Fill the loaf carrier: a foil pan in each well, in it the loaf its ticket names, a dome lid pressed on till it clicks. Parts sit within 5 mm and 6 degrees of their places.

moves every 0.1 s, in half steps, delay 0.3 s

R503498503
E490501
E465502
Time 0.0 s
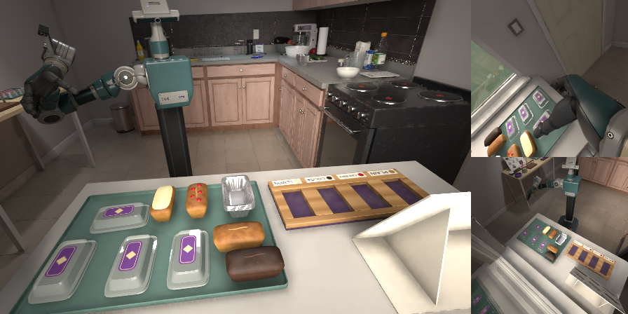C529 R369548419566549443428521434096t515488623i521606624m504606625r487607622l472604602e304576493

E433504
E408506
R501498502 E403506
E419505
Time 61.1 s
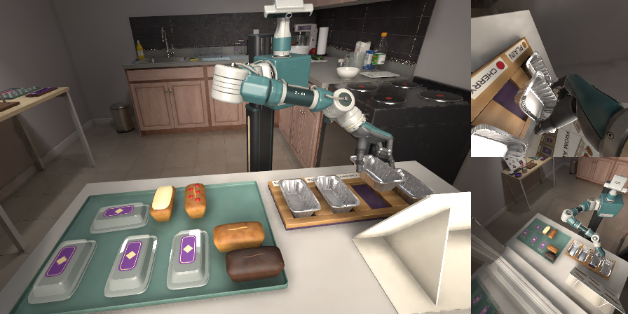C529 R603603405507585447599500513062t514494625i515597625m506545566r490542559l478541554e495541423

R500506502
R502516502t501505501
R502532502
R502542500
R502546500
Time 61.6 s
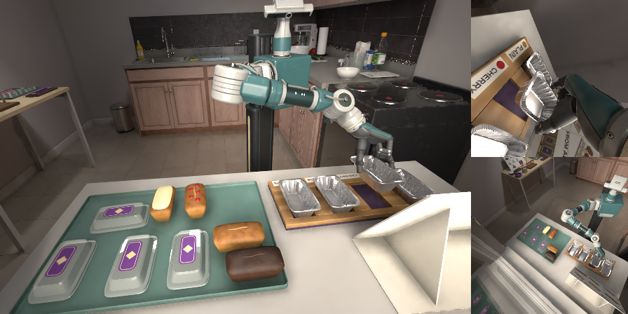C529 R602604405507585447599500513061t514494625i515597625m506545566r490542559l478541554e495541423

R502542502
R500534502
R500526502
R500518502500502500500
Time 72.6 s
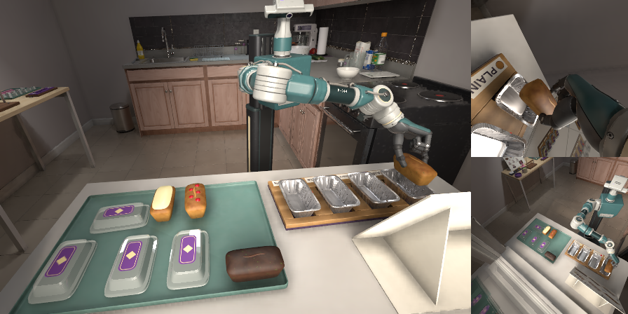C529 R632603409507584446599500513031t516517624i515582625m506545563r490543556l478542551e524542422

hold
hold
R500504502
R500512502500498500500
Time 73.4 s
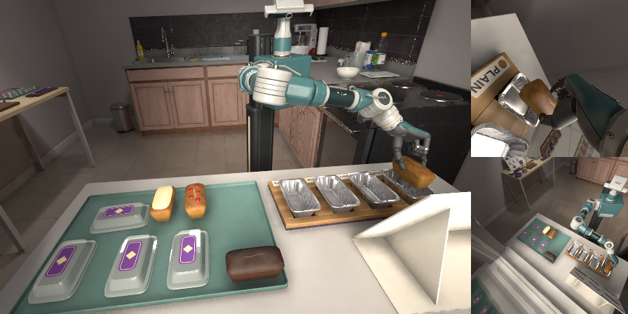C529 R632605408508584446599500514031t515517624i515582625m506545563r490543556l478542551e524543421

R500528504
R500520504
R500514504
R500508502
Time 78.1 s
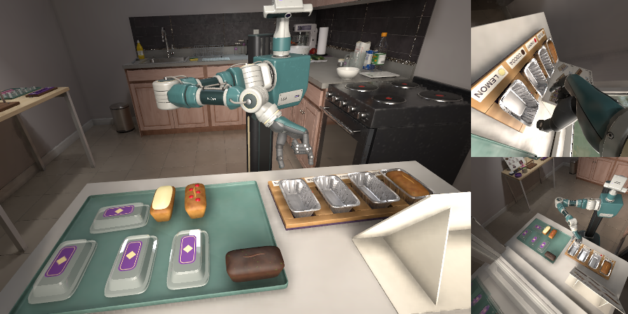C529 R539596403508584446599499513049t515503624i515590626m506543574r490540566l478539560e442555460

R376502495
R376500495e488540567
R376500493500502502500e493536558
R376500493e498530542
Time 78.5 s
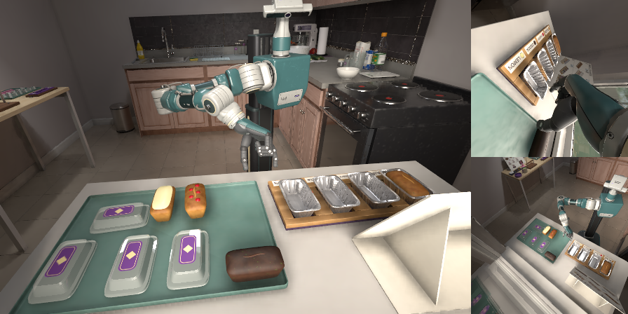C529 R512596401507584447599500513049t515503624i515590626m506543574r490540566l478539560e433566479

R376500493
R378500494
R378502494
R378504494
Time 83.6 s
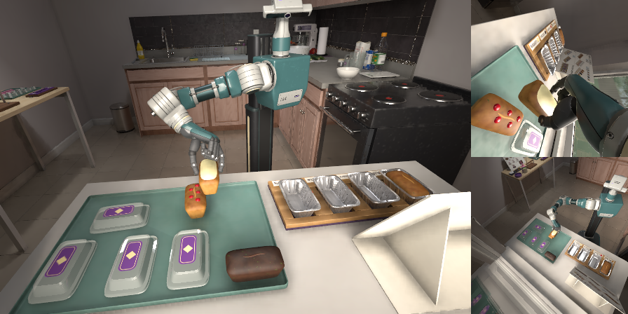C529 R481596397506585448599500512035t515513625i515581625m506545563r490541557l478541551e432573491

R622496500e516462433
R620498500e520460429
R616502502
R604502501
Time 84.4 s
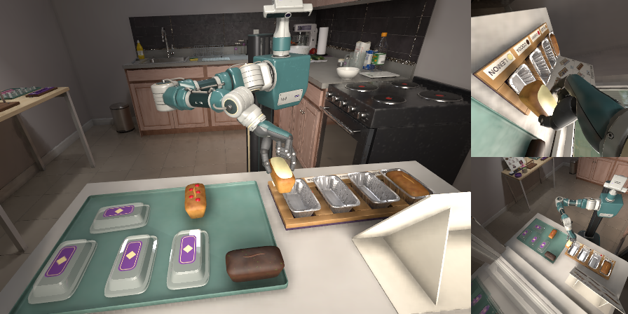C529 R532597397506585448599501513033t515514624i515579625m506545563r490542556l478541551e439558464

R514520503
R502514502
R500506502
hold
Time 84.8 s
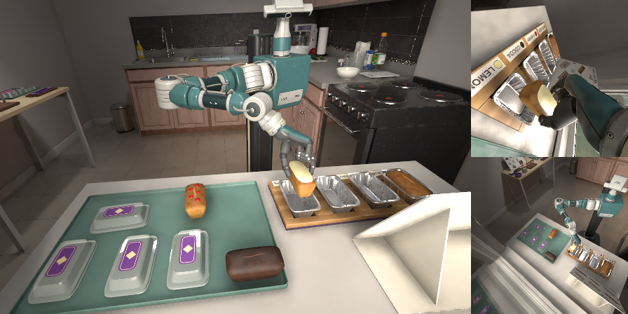C529 R544601397507585448599500513033t515514624i515579625m506545563r490542556l478541551e445553455

R502498502
Rt499509499i502492499r500501500
hold
hold
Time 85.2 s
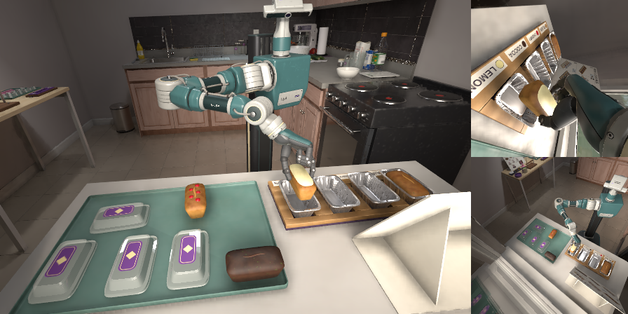C529 R544603397507585447599500513033t515514624i515579625m506545563r490542556l478541551e445553455

R502504504
R500512504500498500500
R500524504
R499534506500498500500
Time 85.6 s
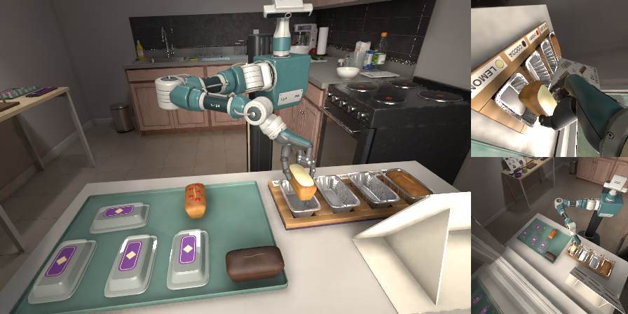C529 R544603397507585447599500513033t514514624i516579625m506545563r490543556l478541551e445553455

R501536506
R502532504
R502526502
R500520504
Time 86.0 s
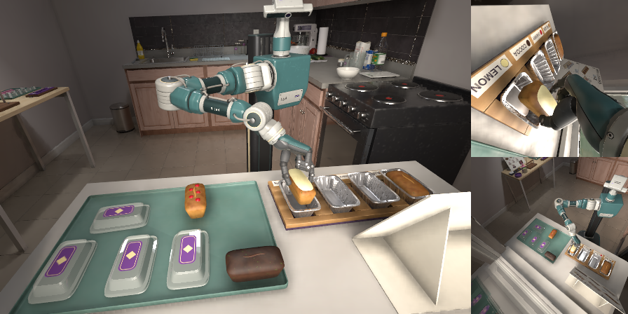C529 R544609397508585448599500515033t514514624i516579625m506545563r490543556l478541551e445554454

R500514504
R502508502
R502502502t501508499i499492499
hold
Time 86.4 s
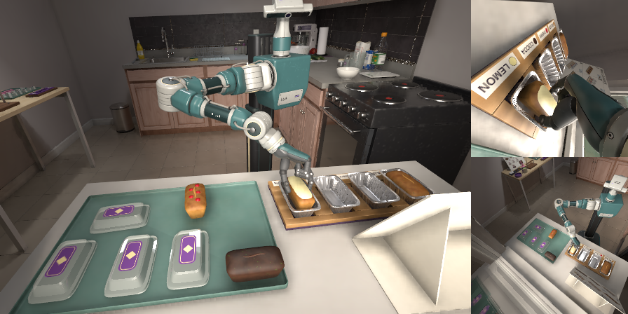C529 R544615397508585448599500515033t514514624i516579625m506545563r490543556l478541551e446554454

hold
hold
hold
R502500504t500504500i501496500
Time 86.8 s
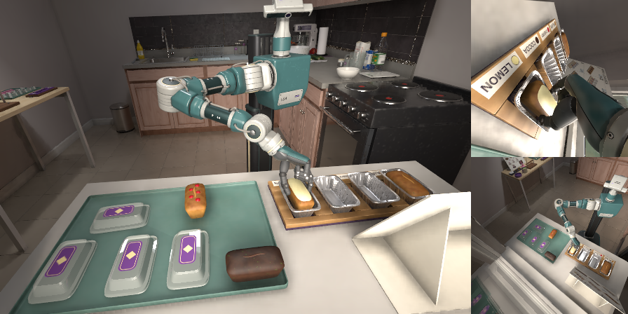C529 R544616397508585448599500515033t515514624i515579625m506545563r490543556l478541551e446554453

Rt499500500i501500500
Rt500499500i500501500
Rt500498500i499502500
Rt500497500i499502500
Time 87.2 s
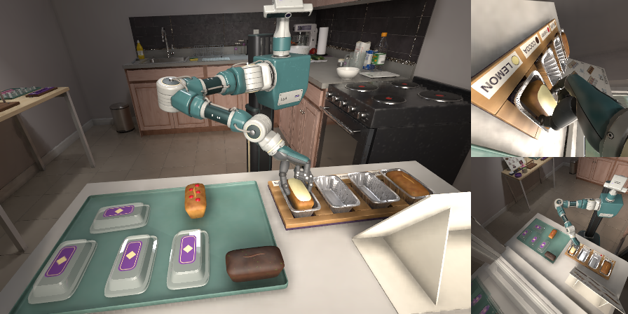C529 R544616397508585448599500515033t515514624i515579625m506545563r490543556l478541551e446554453

R500498502t500497500i500503500
Rt500492500i500508500m500499505r500499504l501498502
Rt500490500i500509500m500499506l500498505
Rt500489500m500500506r500497504l500499504
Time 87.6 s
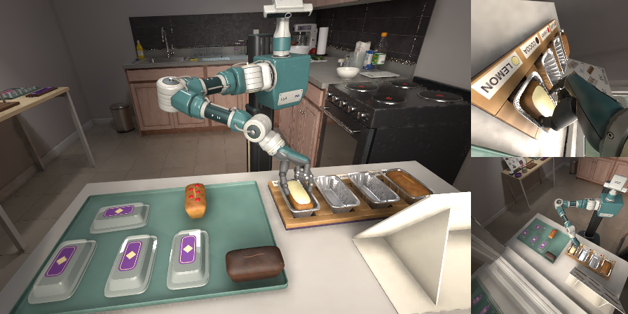C529 R544616397508585448599500515037t515512624i514581625m506545563r490543556l478541551e446554453

Rm500500506r500499505l500499503
Rt500498500m500499505r500499505l500500502
Rt500502500m500499505
Rl500500502
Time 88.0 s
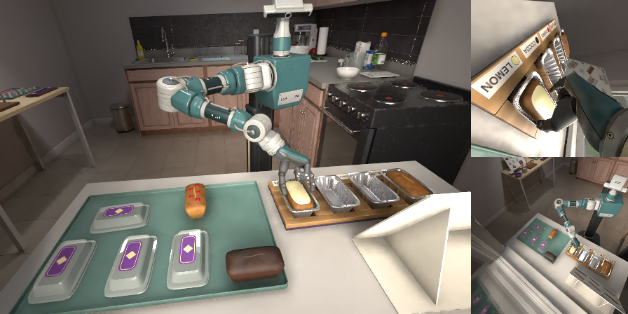C529 R544616397508585448599500515050t515502624i514590625m506545569r490541561l478540555e446554453

Rr500500501
R502498504r500500501l501500502
R502496504
R502490502l501500502
R502482502l500500501
R502468504
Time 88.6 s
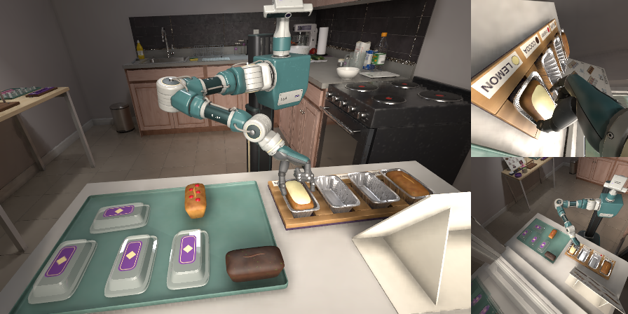C529 R544616397508585448599500515049t515503624i514590625m506544574r490540565l478539558e446554453

R500452504
R486438505
R459434505
R429442506
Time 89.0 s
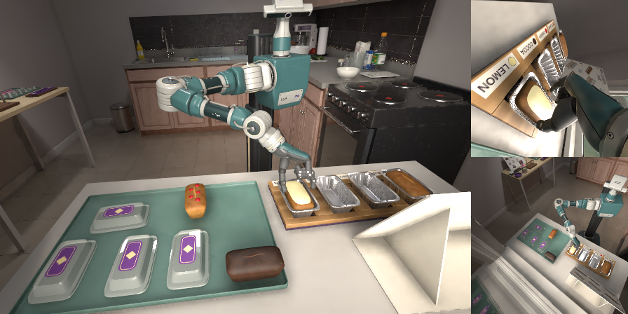C529 R544611397508585448599500515049t515503624i514590625m506544574r490540566l479539559e445554455

R403460506500502500500e459538577
R389478507e463552583
R385490506
R385498506500502502500
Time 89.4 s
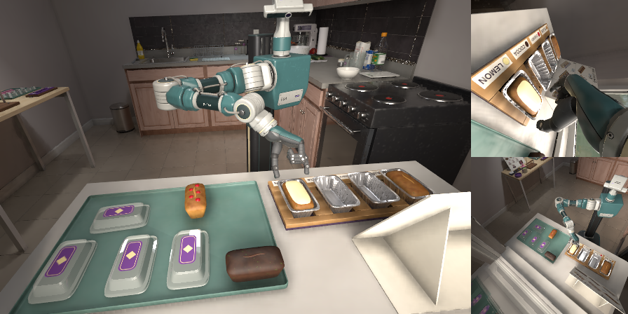C529 R535599397508585447599500515049t515503624i514590625m506544574r490540566l479539559e440556462

R383500506
R383500506e488536565
R381502506502502500500e495536554
R385506506e498530546
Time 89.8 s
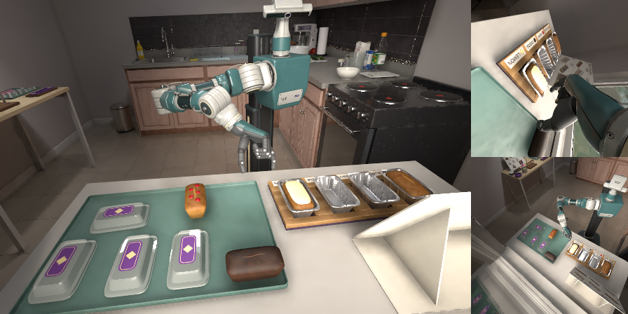C529 R511596398507584447599500513049t515503624i514590625m506544574r490540566l479539559e433567480

R393510505500502502500
R405518504500504502500
R419526503
R444534501
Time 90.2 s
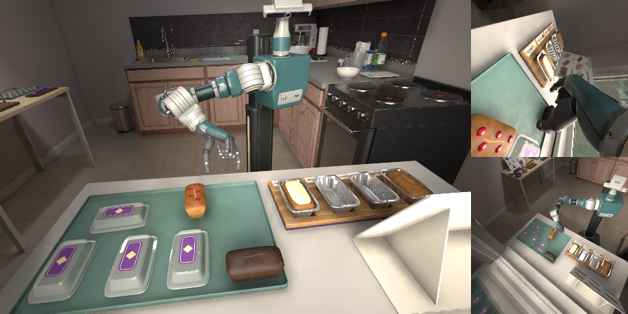C529 R485596400507585447599499512049t515503624i514590625m506544574r490540566l479539559e432574493

R472540502
R490538501
R498526500e502510502
R500516500
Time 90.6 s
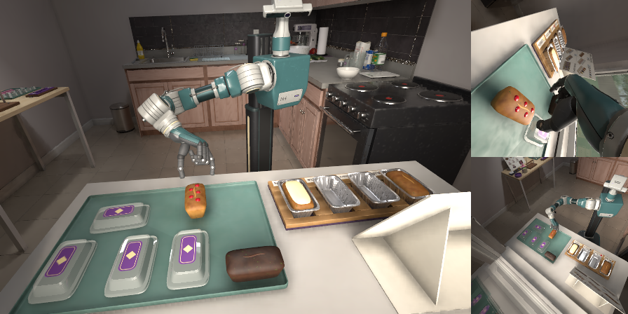C529 R468602400506585447599500511049t515503624i514590625m506544574r490540566l479539559e432576498

R502508500
hold
hold
hold
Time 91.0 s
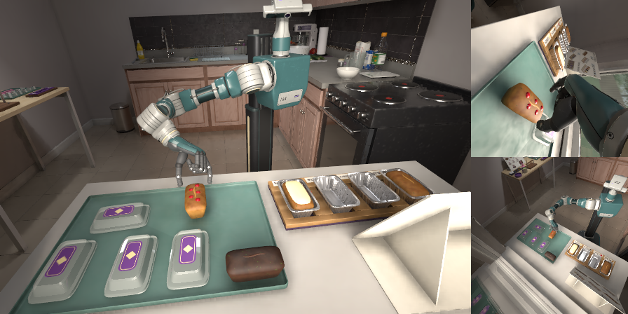C529 R466608400506585447599500511049t515503624i514590625m506544574r490540566l479539559e432578499

hold
R500508502500498500500
R498518502500496500500
R494530499500492500500
R492536499498490500500
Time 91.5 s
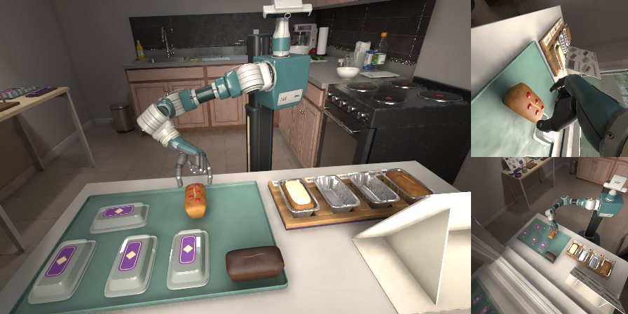C529 R466608400506585447599500511049t515503624i514590625m506544574r490540566l479539559e432578499

R496536500500492500500
R500532500
R502522500
R502512502
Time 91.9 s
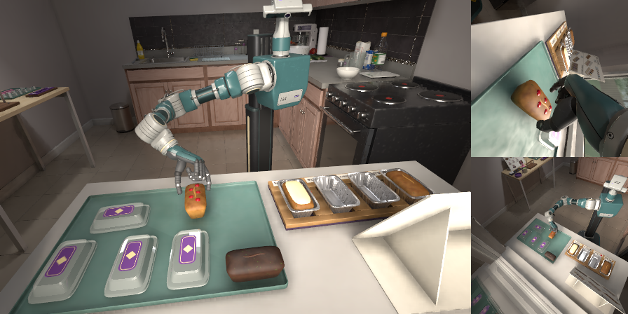C529 R465615400509585448599500517049t515503624i514590625m506544574r490540566l479539559e432579499

R502506502
hold
hold
hold
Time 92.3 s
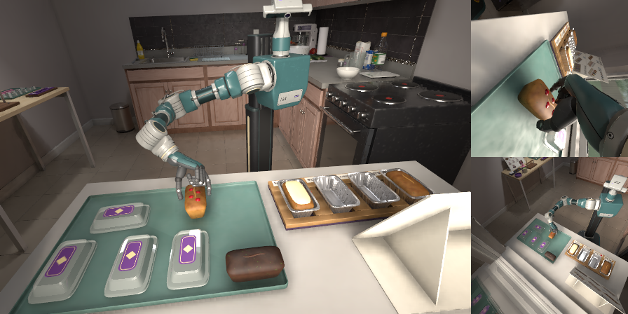C529 R465620400509585448598500518049t515503624i514590625m506544574r490540566l479539559e432579498

Rt500506500i500494500
Rt500511500i500488500
Rt500512500i500487500
Rt500505500i501500500
Rt500503500i501496500m500500499
Rt500507500i501492500m500500497r500500497l500500498
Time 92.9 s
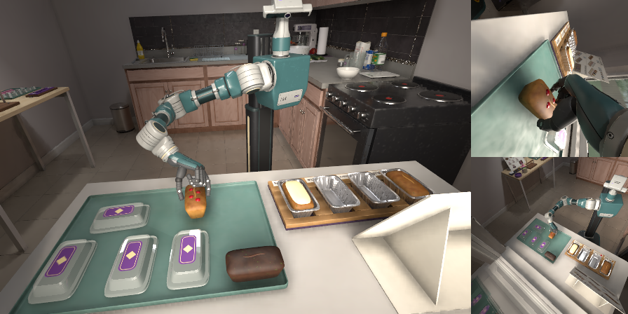C529 R465620400509585448598500518042t515508624i514585625m506544574r490540566l479539559e432579498

R502492500t501507500i501490500l501500497
R502484502t501508500i501490500m500500497
R502470502t501509499m500500497r500500497l501501497
R502452502t500510499m500500497
R510436501m500500497r500500497l500500498e501498492
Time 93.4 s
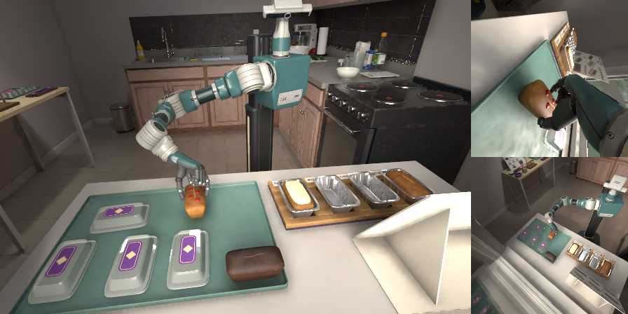C529 R465619400509585448598500518039t515509625i515582625m506544572r490540563l479539557e432579498

R526424502i500492499m500500497r500500497l500500498e499492488
R552424502e497486486
R584436505t499507500i500492499m500500497r500501497l500501498e498484480
R608454505e500486474
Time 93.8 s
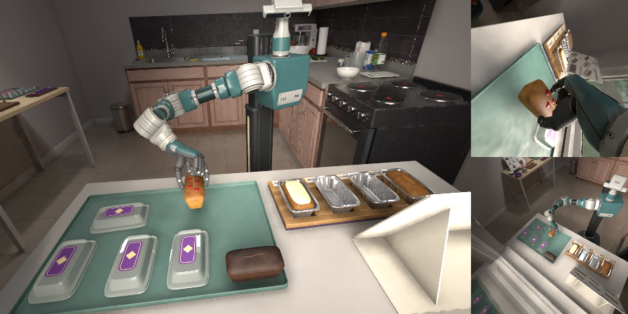C529 R466608400509585448598500517036t516511624i515582626m506544568r490540560l479540555e432578498

R622474506500502500500t500510499i501490499m500500497l500501498
R626488507m500501498r499501499
R626496507
R626498507e509472443
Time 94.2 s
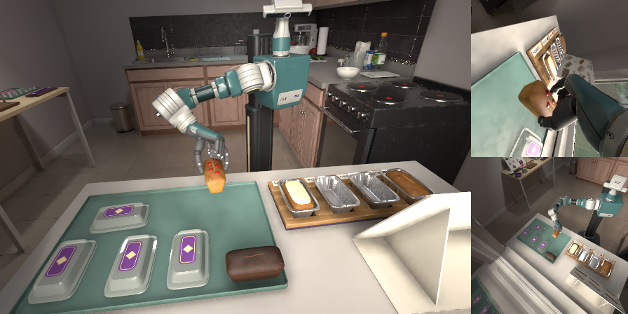C529 R485596400509585448599500517035t515512624i515580625m506544565r491541557l479541552e432575493

R626500507500502500500r500501499l500501499e514470433
R628498505
R628498507
R628498507
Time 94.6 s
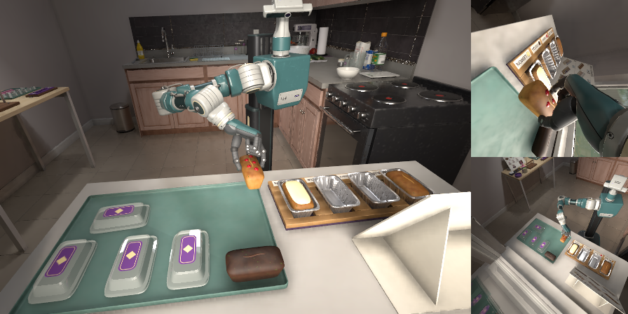C529 R512596402508585448599501516034t516513624i516580625m506545563r490542557l478541551e433568483

R626498507
R626498507498502498500
R626498507
R628496507e596444408
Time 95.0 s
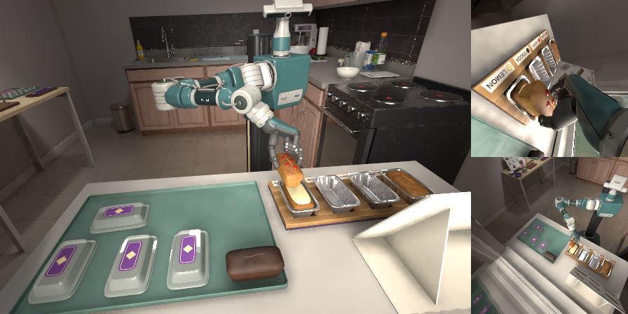C529 R543596403508585448599501516033t516514624i516579625m506545563r490542556l478542550e443554458

R628496507500502500500e604448415
R624496505e611462425
R622500504e614476435
R612500504e607482449
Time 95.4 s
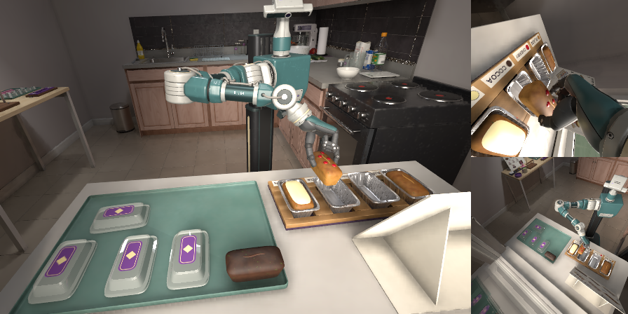C529 R566596404508585448599500515033t516514624i516579625m506545563r490542556l478542550e457546442

R598504504e596488462
R578510505498502500500
R558516503
R536520501
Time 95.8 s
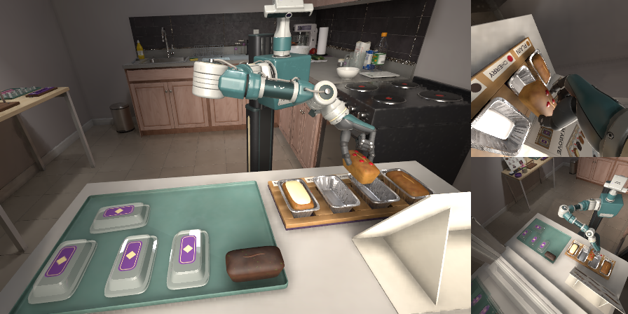C529 R592597405507585449599500514033t516514624i516579625m506545563r490542556l478542550e481539428

R516520501
R504514500
R500508502
hold
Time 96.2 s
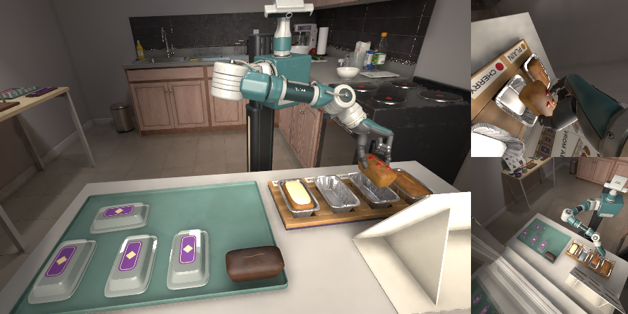C529 R603601405506585448599501513033t516514624i516579625m506545563r490542556l478542550e495539424

hold
hold
hold
R500504502
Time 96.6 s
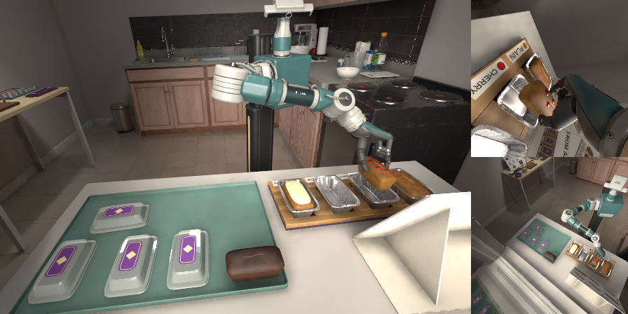C529 R603603405507585448599500513033t516514624i516579625m506545563r490542556l478542550e495541423

R500512500
R500524498
R502534498498498500500
R502538500
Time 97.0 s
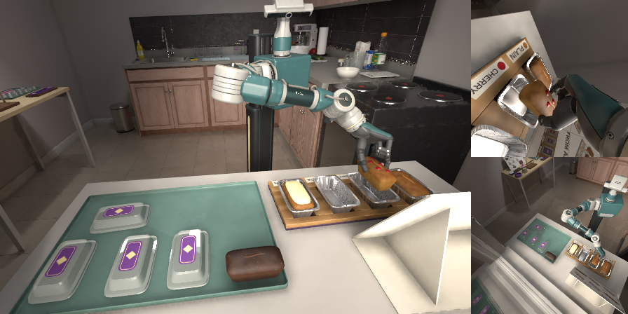C529 R602604405507585448599500513033t516514624i516579625m506545563r490542556l478542550e495541423

R500534502
R500526502
R500520502
R502514502
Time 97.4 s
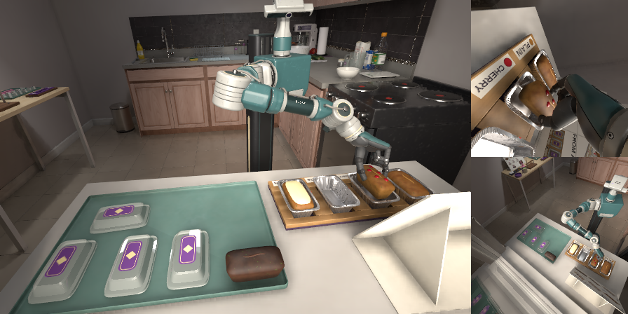C529 R603612404507585447599500514033t516514624i516579625m506545563r490542556l478542550e496546422

R502508504
R502502504
hold
R500498502
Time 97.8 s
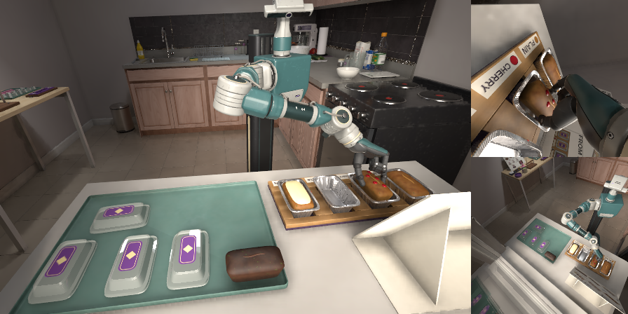C529 R603616404507585447599500514033t516514624i516579625m506545563r490542556l478542550e496549422

hold
hold
hold
Rt501504500i500496500
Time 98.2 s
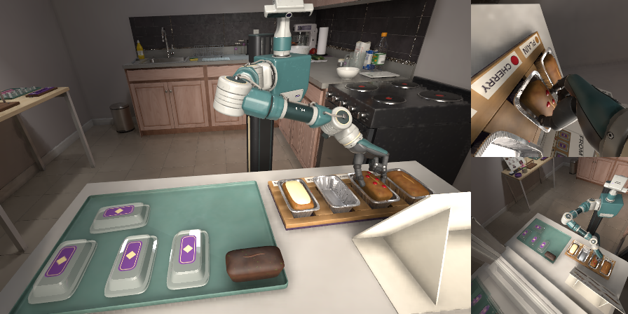C529 R603616404507585447599500514033t516514624i516579625m506545563r490542556l478542550e497549422

Rt499500500i500499500
Rt500499500i500501500
Rt499498500i500502500
Rt500497500i500503500m500500501r500500501l500500501
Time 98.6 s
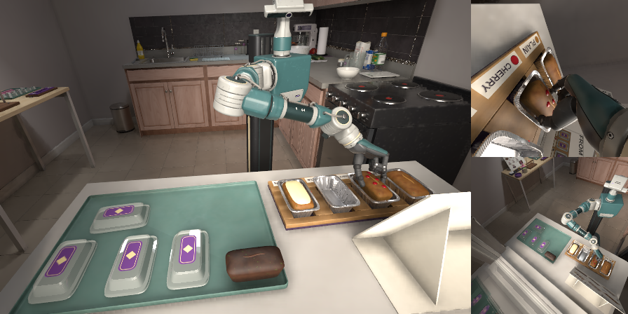C529 R603616404507585447599500514034t516514624i516579625m506545563r490542556l478542550e497549422

Rt500492500i500509500m500499505r500500503l500498504
Rt500491500i500509500m500498507r500499504l501497504
Rm500499507r500498507l500499503
Rm500500506r500500504l501498503
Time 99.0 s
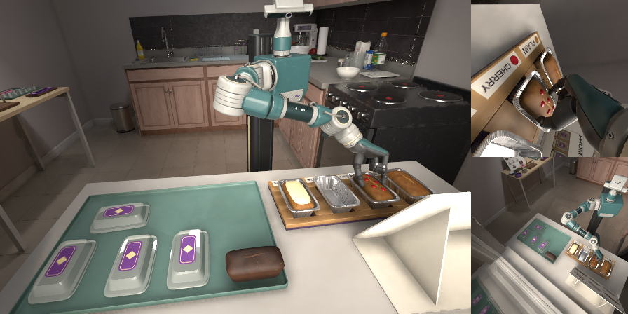C529 R603615404508585447599500514037t516511624i515582625m506545564r490542556l478542551e496549422

Rr500500504l501498503
Rt499500500m500500503r500500502l501498503
Rr500500502l500500502
Rm500500501r500500502
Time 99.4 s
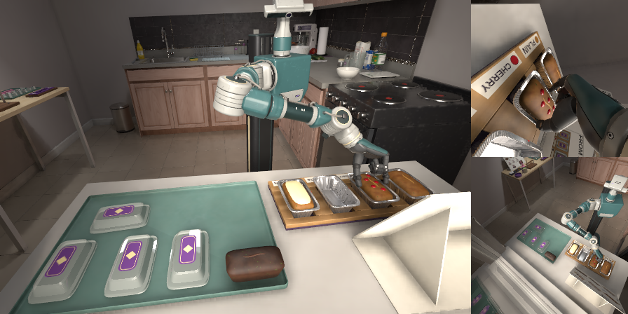C529 R603616404507585447599500514049t516503624i515590625m506543572r490541563l478539556e496549422

Rr500499501l500501501
Rr500499501l500501501
hold
R500490504l500500501e498488502
R500480504
R500462502
R498444500
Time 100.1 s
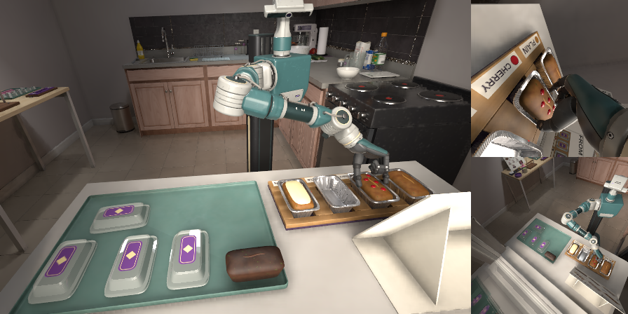C529 R603616404507585447599500514049t515503624i515590625m506543574r490540566l478539559e497549422

R483432490500510500500
R456432472500524500500
R430446454500536500500e448476518
R411466442500544500500e444488519
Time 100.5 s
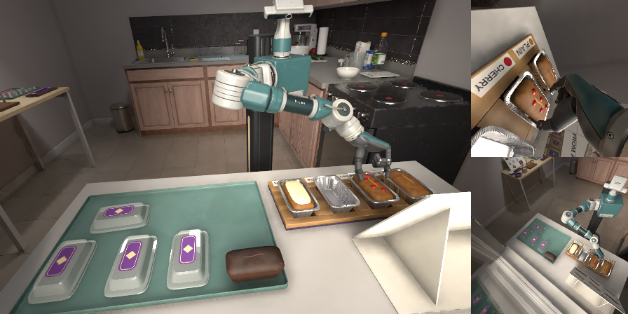C529 R602608404507585447599500514049t515503624i515590625m506543574r490540566l478539559e495544423

R403482436500548500500e446500519
R401494433500550502500e452508518
R399498431498552502500e460510517
R401500431498552502500e460508517
